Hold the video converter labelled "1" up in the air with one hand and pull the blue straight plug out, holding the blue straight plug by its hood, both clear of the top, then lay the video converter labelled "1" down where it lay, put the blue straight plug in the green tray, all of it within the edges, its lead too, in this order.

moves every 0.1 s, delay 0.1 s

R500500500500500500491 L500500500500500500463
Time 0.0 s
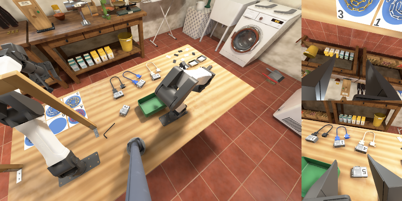C558 R531616367437547562562482576075 L344628361478589540413501450075

R498501500500499499500 L501498504502501499500
R496502501500498496500 L505501508504502496500
R492505502500495492500 L509504513506504492500
R487508503500492487500 L512509516508505488500
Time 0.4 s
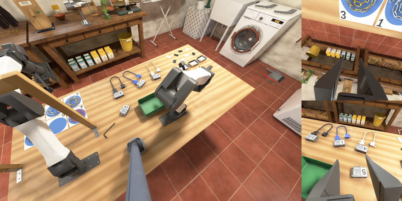C558 R530617368438548562560480577066 L345627363481588544412505452038

R484510504500490484500 L513511517509506486500
R483510505501490482500 L513510516509506486500
R483511506500490482500 L511503518511506487500
R483511506500489481500 L512496517511506487500
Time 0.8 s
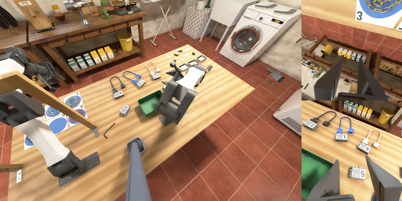C558 R523621369442562553541466585066 L352632370504583555412529463038

R484511506500489482500 L510489519513505488500
R483509507502489481500 L510492521514505489500
R483508508502489481500 L510503519511505487500
R483507509502489481500 L512510517510505486500
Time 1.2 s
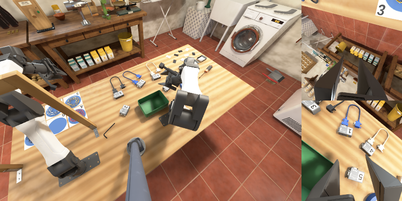C558 R516625371449573545522460589066 L356626377518572567414545475038

R484507509502489481500 L511508515510505487500
R483508509502489481500 L513502512510505487500
R483508509502489482500 L511493513512505488500
R483507509502489482500 L511495512512506487500
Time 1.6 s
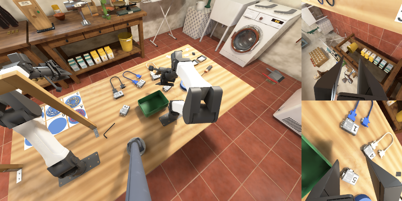C558 R510629373463584539497457590066 L361627383534556575421561490038

R483506509502489482500 L512496509510506487500
R482506509502489482500 L512497509510506488500
R482507508501489482500 L513503508509506487500
R482507507501488482500 L513507507507507487500
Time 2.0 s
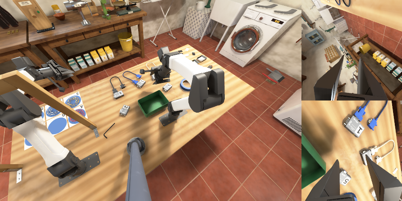C558 R503632376478590537474458587066 L366622388547537580430571508038

R483507507501488482500 L513506506506507487500
R483508507501488482500 L513504506506507488500
R483508507500488482500 L515503506506507489500
R482508507500488482500 L516505506506508490500
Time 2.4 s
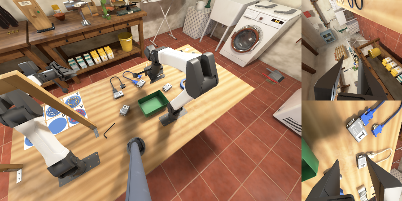C558 R496636379494593536452466581066 L370619391558520579442578523038

R482508507501488481500 L518505505505509490500
R482509507501488481500 L518502504504509490500
R483509507500488481500 L518497502505508492500
R483508507500488481500 L518492500506508493500
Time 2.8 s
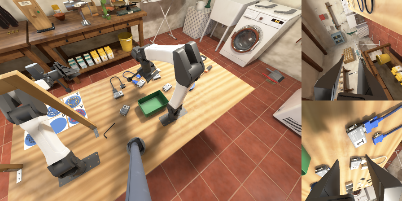C558 R489639381511592537433479572066 L376618393567506574454581535038

R483507506501488481500 L517491499506509494500
R483507506501489482500 L516494497504508495500
R486507506501491485500 L514496496504507497500
R490505505500493489500 L512497496503506498500
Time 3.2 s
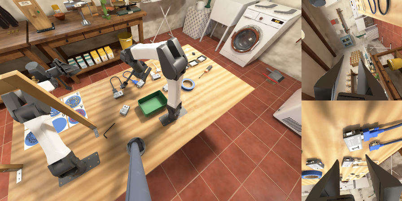C558 R483642384527587541421496561066 L381614392573495568464582545038

R494503503500495493500 L509499498
L505500499502503500500
hold
hold
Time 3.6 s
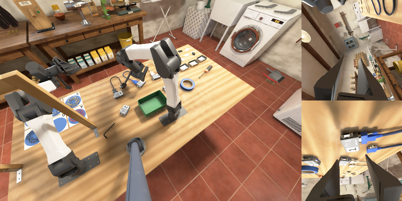C558 R481643384531585542418501557066 L383614391576492565467581548038

R500501501 L502499501501501501500
R502504504501499500500
R505510508502500501500
R509522511502500502500
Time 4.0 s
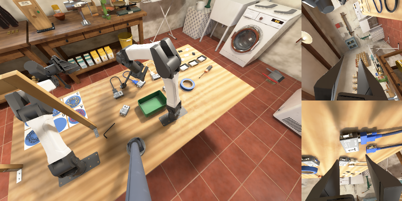C558 R481644385530585543418500557066 L383613391576492564467581549038

R512530513
R512531513
R510526512
R508521509
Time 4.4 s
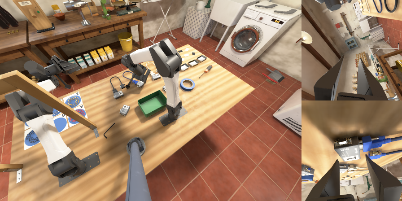C558 R485653391528585545418497557066 L383613391576492564467581549038

R507518505
hold
hold
hold
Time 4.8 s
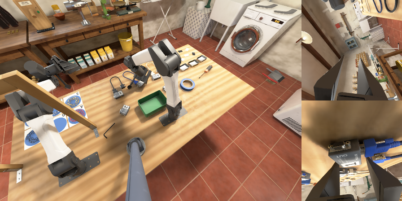C558 R486657393528585545418497557066 L383613391576492564467581549038

R502506498499499500460
R502506498499499500460
R503506498498500499460
R503506498498500499490
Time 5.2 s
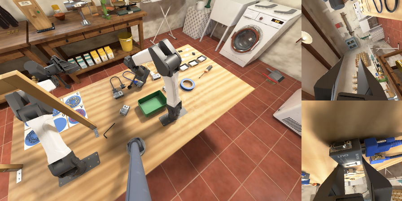C558 R486657393528584546418496557045 L383613391576492564467581549038

R503506498498500499490
R503506498498500499490
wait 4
R503500498
R502493499499500500500
R499478500501500501500
R493461504504500504500
R484445509509500507500
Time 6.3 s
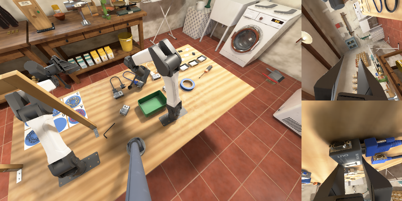C558 R487656392529585545417498556044 L383613391576492564467581549038

R478438511512499510500
R474435510514498511500
R474435508515499512500
R472435508516499512500
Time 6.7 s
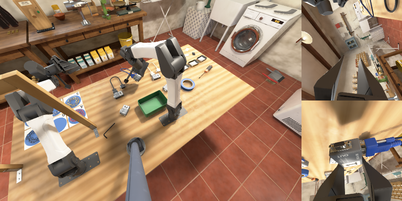C558 R481637394521582554417486554044 L383613391576492564467581549038

R470437508516499512500
R464440509516499512500
R458446509516499511500
R451459511515499508500
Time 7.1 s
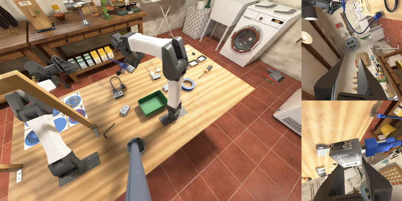C558 R469617396509574567419466548044 L383613391576492564467581549038

R444476513513500506500
R441492513512500504500
R441502511511500502500
R441507508511501501500
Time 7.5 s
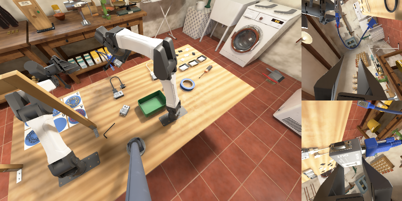C558 R450608400503563578421455540044 L383613391576492564467581549038

R440509507512501502500
R443511503512501503500
R448511501511501504500
R457507500510501504500
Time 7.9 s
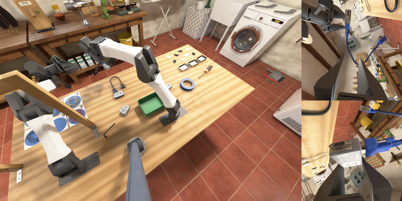C558 R427615401504552586420451533044 L383613391576492564467581549038

R469504500508501504500
R484499501
hold
R495492502
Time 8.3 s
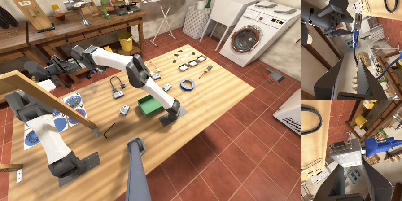C558 R417619401503547588420448530044 L383613391576492564467581549038

hold
hold
hold
hold
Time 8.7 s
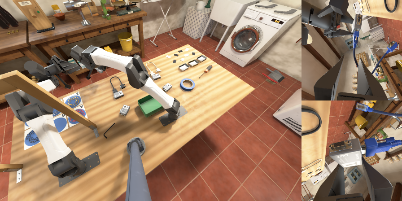C558 R417619400502547588420448530044 L383613391576492564467581549038

hold
hold
hold
hold
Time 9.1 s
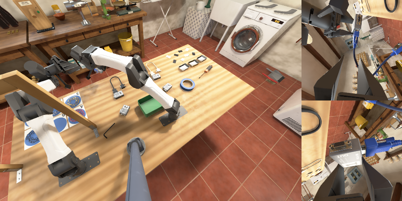C558 R417619400502547588420448530044 L383613391576492564467581549038

hold
hold
hold
hold
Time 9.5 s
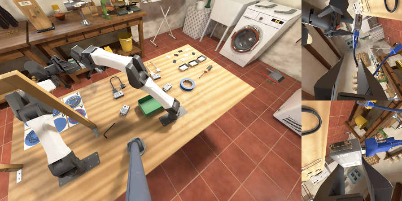C558 R417619400502547588420448530044 L383613391576492564467581549038

hold
hold
hold
hold
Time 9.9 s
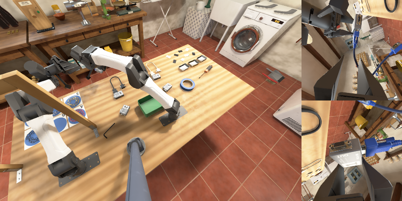C558 R417619400502547588420448530044 L383613391576492564467581549038

hold
hold
hold
hold
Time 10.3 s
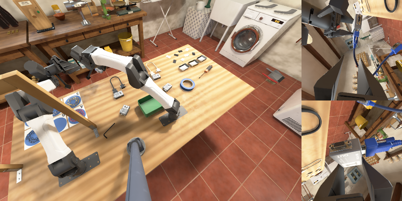C558 R417619400502547588420448530044 L383613391576492564467581549038

hold
hold
hold
hold
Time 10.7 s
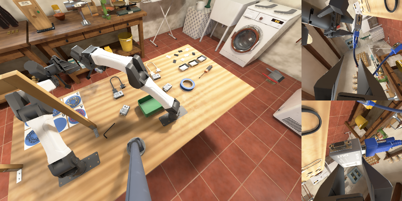C558 R417619400502547588420448530044 L383613391576492564467580549038

hold
hold
hold
hold
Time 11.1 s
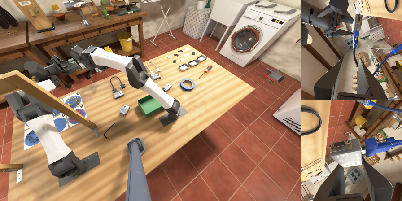C558 R417619400502547588420448530044 L383613391576492564467580549038

L503502500
L507505501501501498500
L512510502502502495500
L521515505502502493500
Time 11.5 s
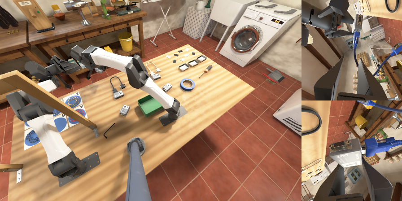C558 R417619400502547588420448530044 L385613391576490564468580550038

L527518509501503492500
L530514514500502493500
L529509517499501496500
L527503518
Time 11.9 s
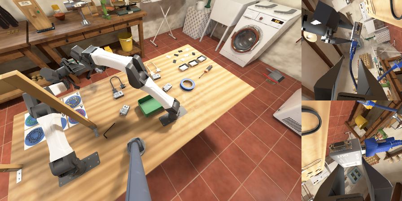C558 R417619400502547588420448530044 L394617395577483561477582552038

L524501518
L519500514
L514501510499499500462
L508503507
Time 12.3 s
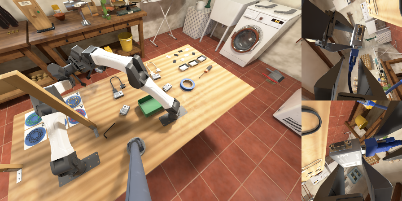C558 R417619400502547588420448530044 L402616400577483561477582552036

L504502504
hold
hold
hold
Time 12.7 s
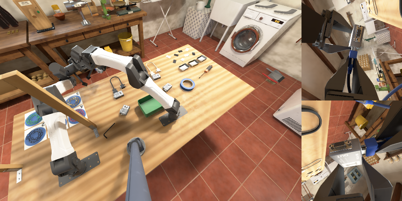C558 R417619400503547588420448530044 L403617401577483562477583551014

hold
hold
hold
L502500502501500500510
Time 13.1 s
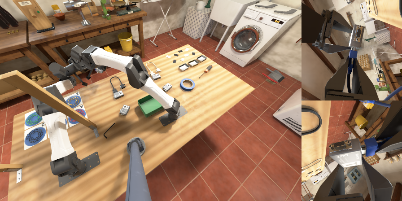C558 R417619400503547588420448530044 L403617401577483562477583551014

hold
hold
hold
L500502501
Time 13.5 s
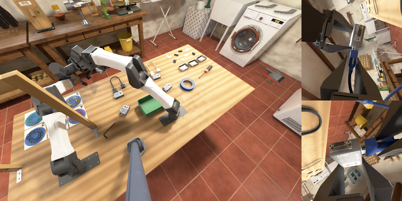C558 R417619400503547588420448530044 L403616401577483562477583551024

L497503501499500499500
L496503501498500499476
L497504501
hold
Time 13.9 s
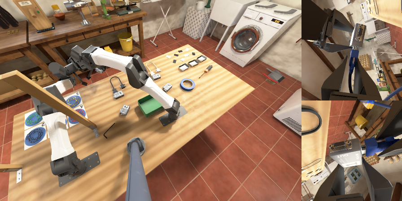C558 R417619400503547588420448530044 L402617401577483562478584550014

hold
hold
hold
hold
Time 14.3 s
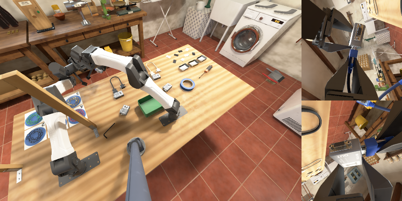C558 R417619400503547588420448530044 L402617401577483562478584550014

L498503500
hold
hold
hold
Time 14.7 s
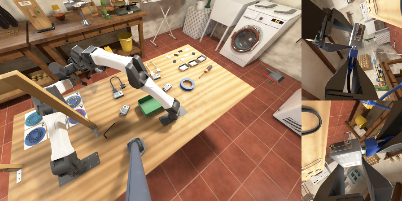C558 R417619400503547588420448530044 L402617401577483562478584550014

hold
hold
hold
hold
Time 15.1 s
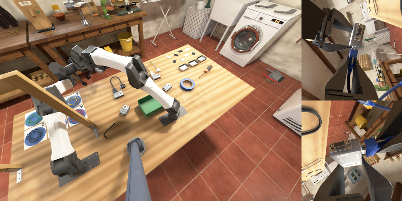C558 R417619400503547588420448530044 L402617401577483562478584550014

hold
hold
hold
hold
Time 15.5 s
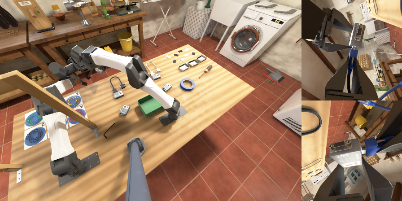C558 R417619400503547588420448530044 L402617401577483562478584550014

hold
hold
hold
hold
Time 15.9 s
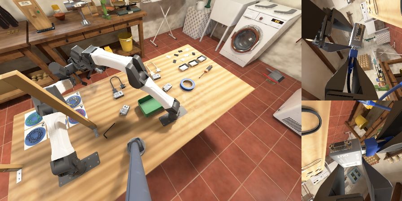C558 R417619400503547588420448530044 L402617401577483562478584550014

hold
hold
hold
hold
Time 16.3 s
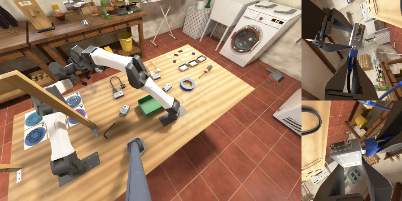C558 R417619400503547588420448530044 L402617401577483562478584550014

hold
R499501500502498498500 L495499502500501502500
R501508496500494493500 L492495503500501504500
R505515493498491487500 L491489504501501505500
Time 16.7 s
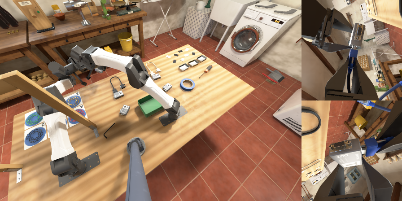C558 R416619400501546589419448528044 L401617402578485561477584549014

R510520489496489482500 L489481505503499505500
R513527486494488478500 L487473506505498505500
R518535481491487472500 L484468505507496504500
R529544479489490466500 L475465504509491501500
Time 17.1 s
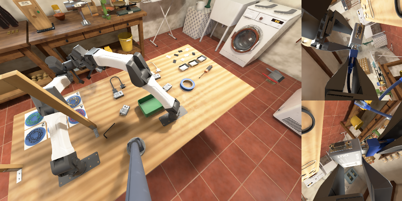C558 R414618402496542591418447521044 L400618403581492558474584547014

R542550478487494462500 L464460504511485497500
R553553479486498458500 L453452504513480495500
R561554483486501456500 L442446505515475494500
R564552486486502455500 L434449509514472492500
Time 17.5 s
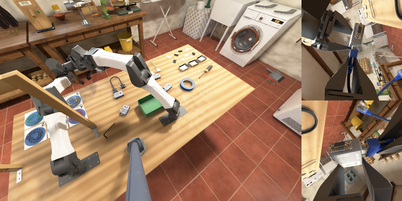C558 R416619401499545590416451523044 L400617402580489559476584549014

R566550489487502455500 L429448510514471493500
R566548490488501454500 L428449511513472494500
hold
R565549490
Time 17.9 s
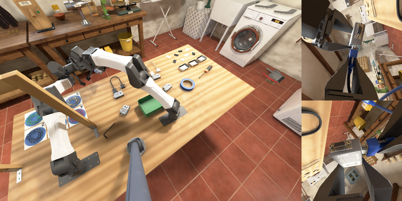C558 R417620400502547589417451527044 L400615401578485561476583550014

hold
R500500500500500500500 L500499500500500500500
hold
hold
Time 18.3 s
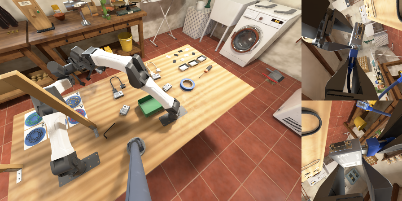C558 R416620400500547588418449527044 L400617401578486560477584549014

L499497504
hold
hold
L498497503
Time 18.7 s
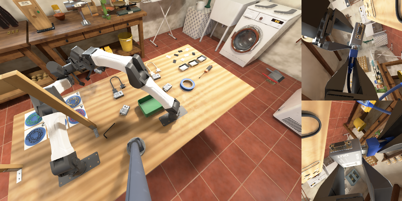C558 R415620400499547588419448527044 L400617401579487560478585548014

hold
hold
hold
hold
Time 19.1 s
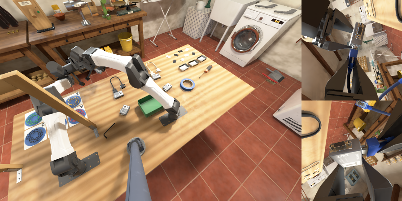C558 R415620400499547588419448527044 L400617401579486560478585548014

hold
hold
hold
hold
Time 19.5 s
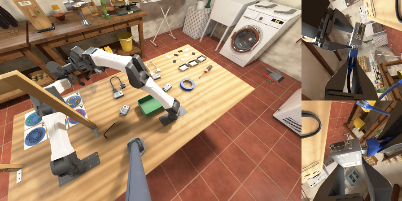C558 R415620400499547588419448527044 L400617401579487560478585548014

hold
hold
hold
hold
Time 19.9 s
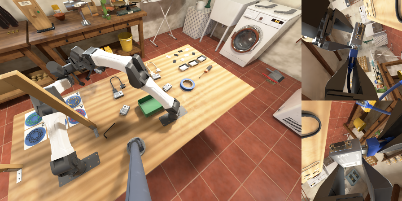C558 R415620400499547588419448527044 L400617401579487560478585548014

hold
hold
hold
hold
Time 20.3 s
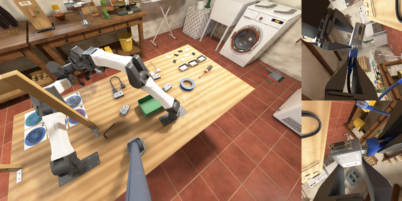C558 R415620400499547588419448527044 L400617401579487560478585548014

hold
hold
hold
hold
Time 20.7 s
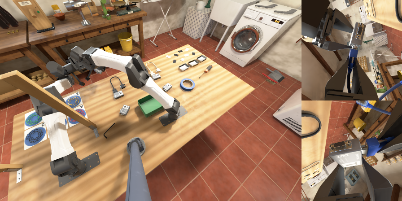C558 R415620400499547588419448527044 L400617401579487560478585548014

hold
hold
hold
hold
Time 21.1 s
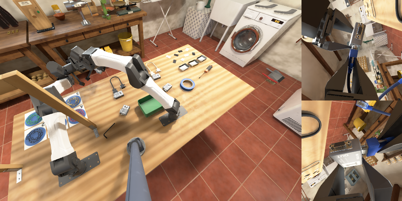C558 R415620400499547588419448527044 L400617401579487560478585548014

hold
hold
hold
hold
